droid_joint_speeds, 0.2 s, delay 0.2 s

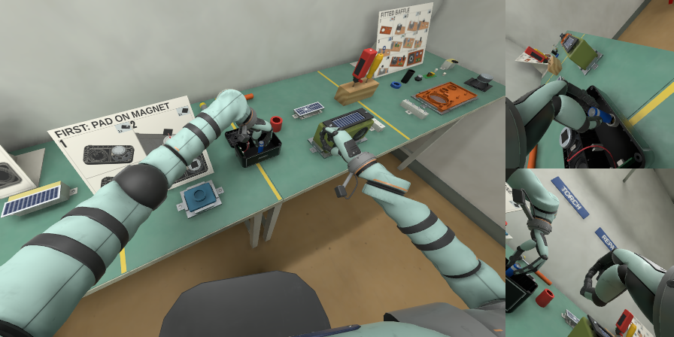R joints -2 47 -4 127 9 -18 46, 487 -270 170, 78 25 -57, 54 18 82, 0, tips 14 33 90, 16 43 91, 5 37 57. L joints 74 2 -38 47 81 -75 -10, 578 -118 75, 1 1 -100, -31 95 1, 12, tips 13 -25 104, 20 -48 106, 5 -49 106. Torso joints 238. Base. Head -8 47. Camera 139 -14 553, 57 -10 -81, -15 -99 2

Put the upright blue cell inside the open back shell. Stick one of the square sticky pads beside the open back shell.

[0.00, 0.00, 0.00, 0.00, 0.00, 0.00, 0.00, 1.00, 0.000, 0.000, 0.000, 0.000, 0.000, 0.000, 0.000, 0.000, 0.000, -0.02, -0.02, -0.01, -0.04, -0.02, 0.05, -0.05, 1.00, 0.000, 0.000, 0.000, 0.000, 0.000, 0.000, 0.000, 0.000, 0.000, 0.000, 0.000, 0.000, 0.00, 0.00, 0.00]
